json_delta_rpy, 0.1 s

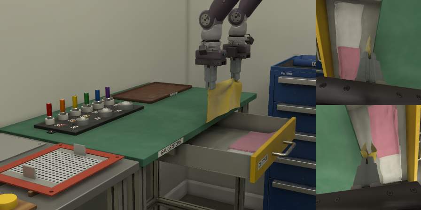R 545 -97 983, 0 1 -100, -100 6 0, 2. L 556 107 982, -1 0 -100, 100 -5 -1, 3. Base. Camera -35 1430 1262, 50 -83 -23, -86 -52 -1

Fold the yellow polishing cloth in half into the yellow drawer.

{"right": {"position": {"x": 1.1, "y": -0.2, "z": -3.4}, "rotation": {"roll": 0.0, "pitch": 0.0, "yaw": 0.2}, "grip": 0.01}, "left": {"position": {"x": 0.2, "y": -0.3, "z": -3.1}, "rotation": {"roll": 0.0, "pitch": 0.1, "yaw": 0.3}, "grip": 0.04}}
